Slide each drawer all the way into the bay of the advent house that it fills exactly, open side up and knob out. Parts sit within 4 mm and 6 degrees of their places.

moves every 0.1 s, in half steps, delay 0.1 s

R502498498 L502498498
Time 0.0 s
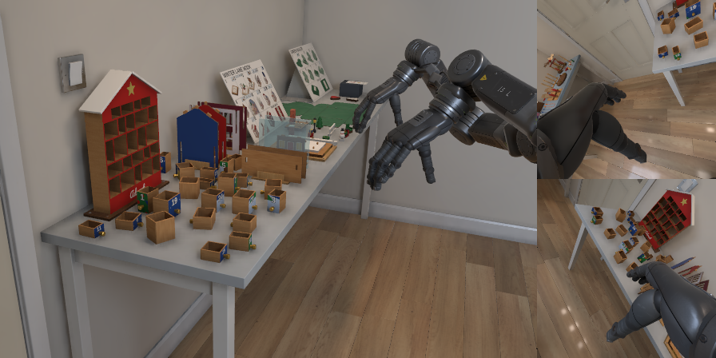C521 R580590590500600500402500480096t515488623i521606624m504606625r487607622l472604602e654594623 L568584476500600500598500520096t515512623i521394624m504394625r487393622l472396602e619552407

hold
L502500496502502500500
L497506490e497518490
L492510485504504500500e494532484
L488516479508506497500e494542478
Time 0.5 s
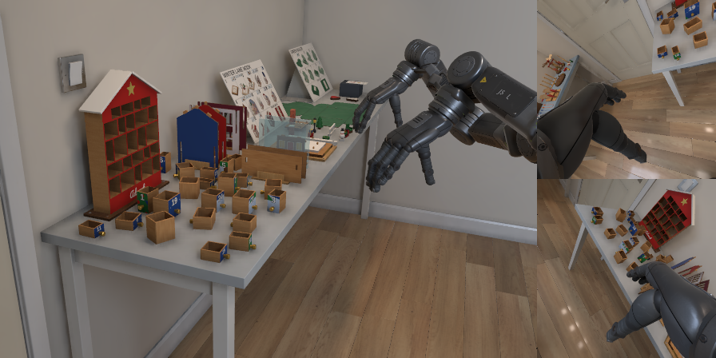C521 R580590590500600500402500480096t515488623i521606624m504606625r487607622l472604602e654594623 L567586475500600501598499518096t515512623i521394624m504394625r487393622l472396602e618555405

L485522471510508499500e497550470
L482530462510508499500e498562464
L479532454510508501500e502570462
L476542442510506501500e506584459
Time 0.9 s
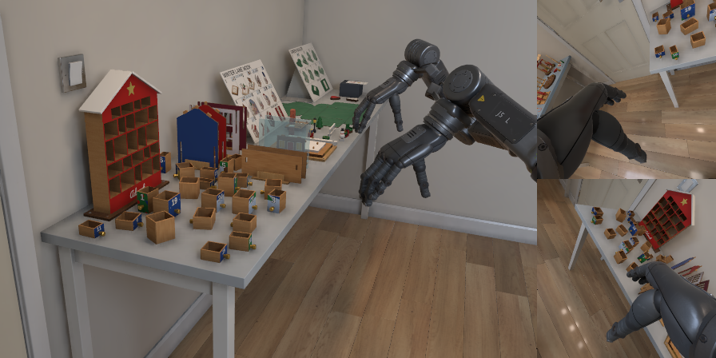C521 R580590590500600500402500480096t515488623i521606624m504606625r487607622l472604602e654594623 L563592468502600508599497512096t515512623i521394624m504394625r487393622l472396602e618568398

L475548432508504501500e516588454
L476556420508504501500e524594453
L479564408506502503500e533598451
L483572393502498504500e545600449
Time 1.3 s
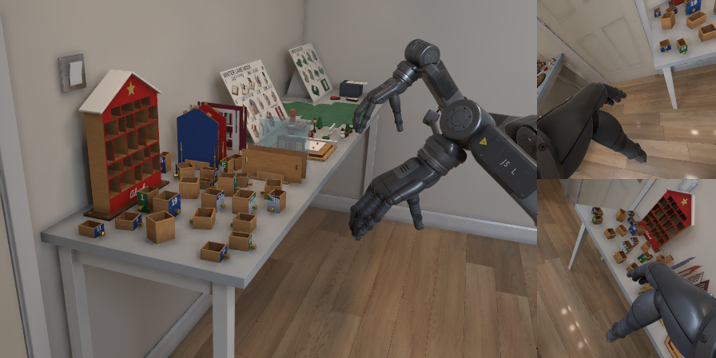C521 R580590590500600500402500480096t515488623i521606624m504606625r487607622l472604602e654594623 L557603453501599514600498509096t515512623i521394624m504394625r487393622l472396602e623587388

L490580382498496504500e555598450
L498584374492494505500e566594453
R504496500 L509588363488492505500e574588455
L520588357484492504500e582578456
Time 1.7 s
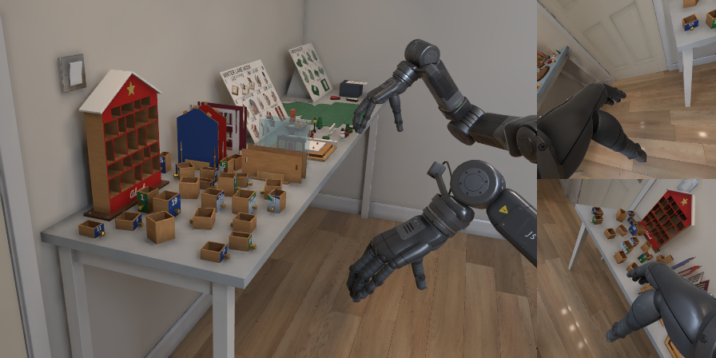C521 R580590590500600500402500480096t515488623i521606624m504606625r487607622l472604602e654594623 L556621427498599510599501513096t515512623i521394624m504394625r487393622l472396602e636606378

L532584356480492500500e587566461
L544580353474492499500e591556465
L552572356470492497500e591544467
L559564366469494495500e588534471
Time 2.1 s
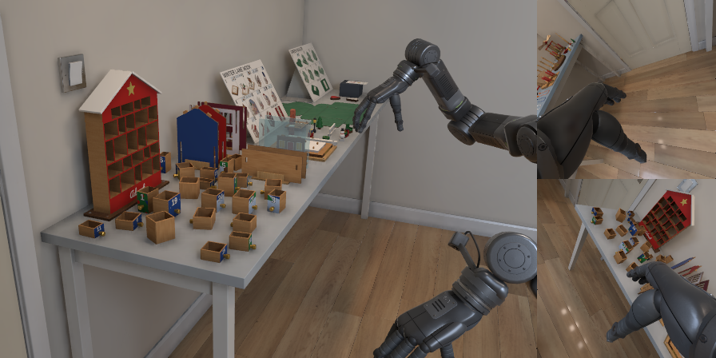C521 R581590590500600500402500480096t515488623i521606624m504606625r487607622l472604602e654594623 L564637397498600493598503518096t515512623i521394624m504394625r487393622l472396602e654618370

L564554369467494493500e586524473
L565542381467496493500e578514476
L564532393467498491500e570506479
L559520408469500491500e563502484
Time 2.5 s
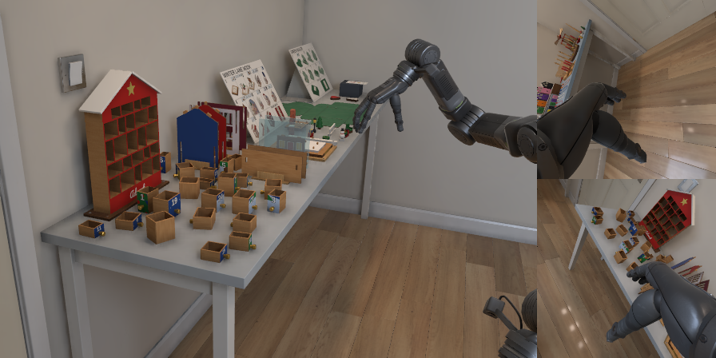C521 R581590590500600500402500480096t515488623i521606624m504606625r487607622l472604602e654594623 L577647371503596471598503520096t515512623i521394624m504394625r487393622l472396602e671621365

L552512421473500491500e553498487
L546508433477500492500e543496490
L535504450481500494500e533494493
L527502463485500495500e523494494
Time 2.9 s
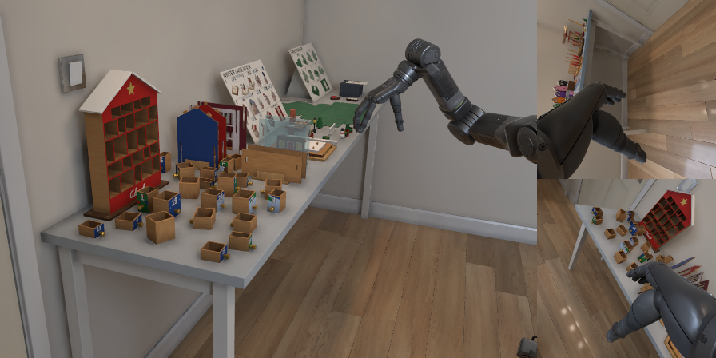C521 R581590590500600500402500480096t515488623i521606624m504606625r487607622l472604602e654594623 L586649358508590456598501520096t515512623i521394624m504394625r487393622l472396602e679621363

L518498478490500497500e514496497
L509500489
L502498496498500498500
hold
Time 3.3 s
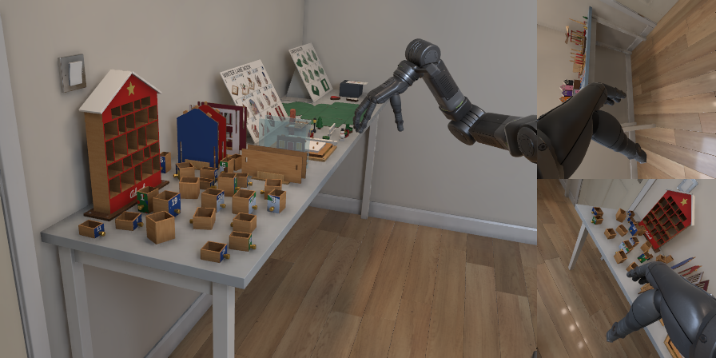C521 R581590590500600500402500480096t515488623i521606624m504606625r487607622l472604602e654594623 L589648353510586451598500520096t515512623i521394624m504394625r487393622l472396602e683620362

hold
R500500498496500500500
R498512498478500496500
R494530497457500492500
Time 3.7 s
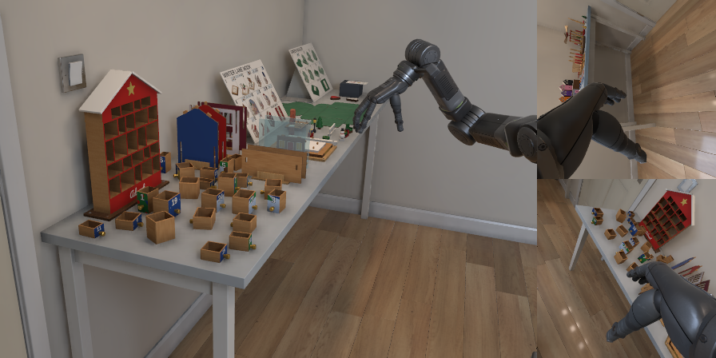C521 R580591590501600494402500480096t515488623i521606624m504606625r487607622l472604602e655595623 L589649353510586451598500520096t515512623i521394624m504394625r487393622l472396602e683620362

R491570495445500489500
R489604491441500488500
R491606489451500489500
R493576491467500493500 L502498500
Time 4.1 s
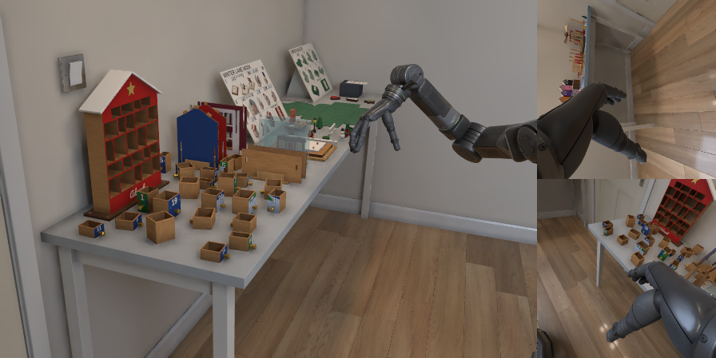C521 R579608587509590457402500480096t515488623i521606624m504606625r487607622l472604602e660611619 L589649354510586451598500520096t515512623i521394624m504394625r487393622l472396602e682620362

R497538494484500498500
hold
R502500498
hold
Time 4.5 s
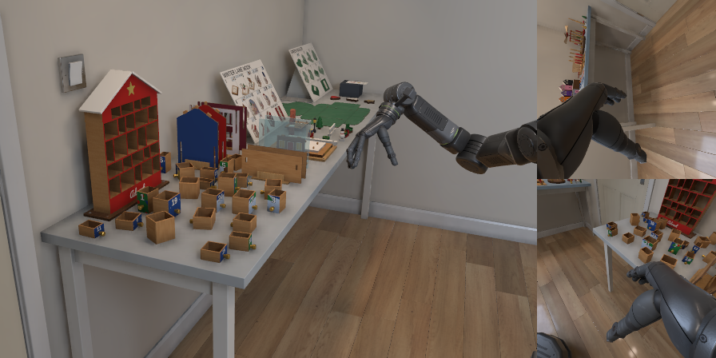C521 R578613586510586451402500480096t515488623i521606624m504606625r487607622l472604602e661615618 L589649354510586451598500520096t515512623i521394624m504394625r487393622l472396602e683620362

hold
hold
hold
R502494500
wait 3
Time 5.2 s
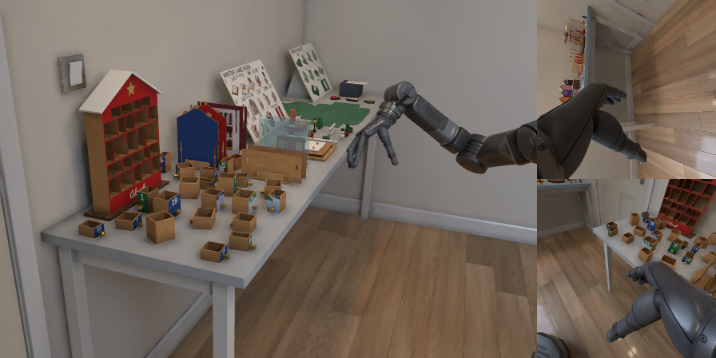C521 R578613586510587451402500480096t515488623i521606624m504606625r487607622l472604602e661615618 L589649354510586451598500520096t515512623i521394624m504394625r487393622l472396602e683620362

L500498500
R502492500 L500490500
R502480500500500502500e500486498 L500478500500500502500e501488506
R502466500e500476498 L502464498e503478510
R504456500e500464496 L502456498e503468512
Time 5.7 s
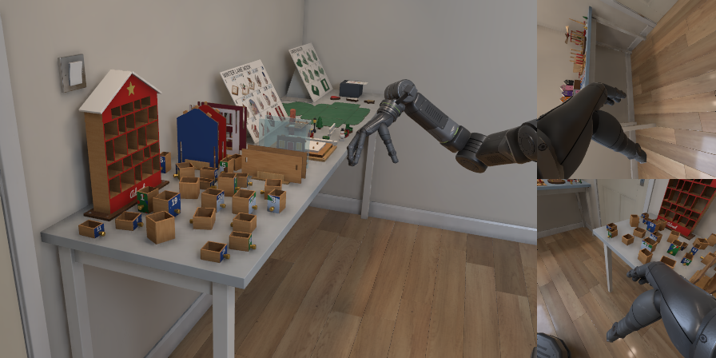C521 R578609586509587451402499480096t515488623i521606624m504606625r487607622l472604602e661612618 L589644353509587451598501520096t515512623i521394624m504394625r487393622l472396602e683618363

R504450500e498460498 L502452500e501464512
R500440500e496450500 L500442500e499458510
R500446500e498450500 L500448500e501458510
R500450498e502452500 L500452500e501458510
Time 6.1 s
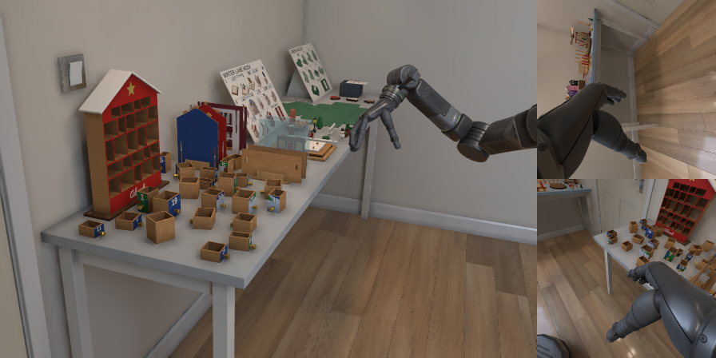C521 R579598586509587451402499480096t515488623i521606624m504606625r487607622l472604602e660603618 L589633354509587451598501520096t515512623i521394624m504394625r487393622l472396602e682610365

R500454498e504454500 L502456500e503460510
R500456500e504456500 L502458500e503460510
R500458500e504458500 L500458500e503460510
R500456498e502456500 L500456498e501458508
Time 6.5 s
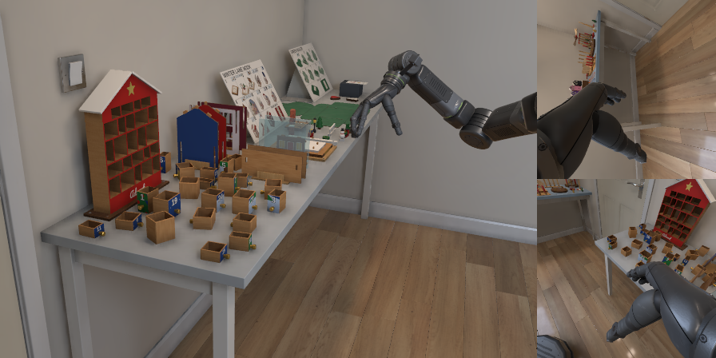C521 R579590586509587451402499480096t515488623i521606624m504606625r487607622l472604602e661593618 L589625354509587451598501520096t515512623i521394624m504394625r487393622l472396602e683601367

R500456498e502456500 L500456500e501458508
R500456500e502458500 L500458500e501460508
R500456500e502458498 L500458498e501460508
R500456498e502456498 L500456498e501458508
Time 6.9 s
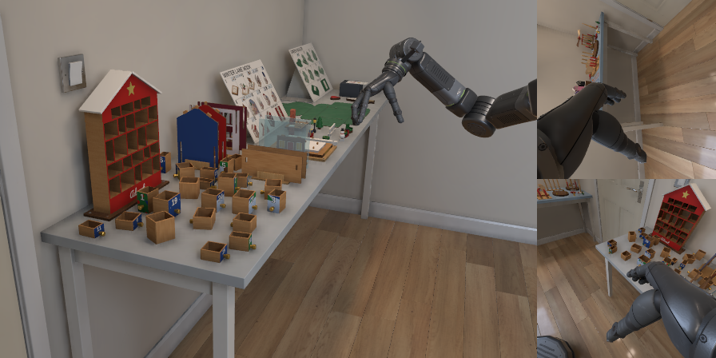C521 R579581586509587451402499480096t515488623i521606624m504606625r487607622l472604602e661584617 L589616354509587451598501520096t515512623i521394624m504394625r487393622l472396602e683593369

R500454498e500454498 L500456498e501458508
R500456498e500454498 L500458500e501458506
R500456498e500456498 L500460500e501460506
R500456498e500458498 L500458500e501460506
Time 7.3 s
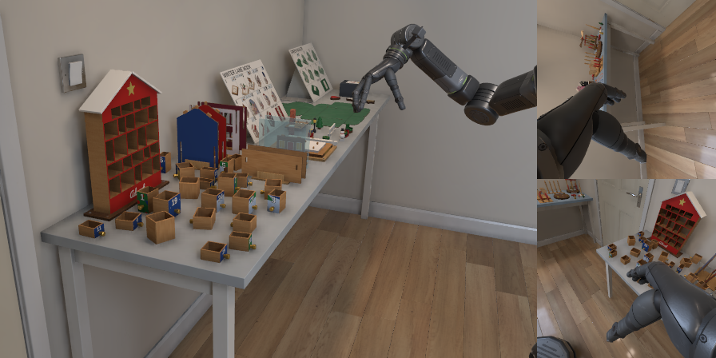C521 R579572586509587451402499480096t515488623i521606624m504606625r487607622l472604602e661575617 L589607354509587451598501520096t515512623i521394624m504394625r487393622l472396602e683584370

R500456500e498458498 L500458498e499460506
R500460500e498460496 L502460498e499462506
R500464500e500464496 L502466500e501464508
R500474498e499472494 L500476500e501472508
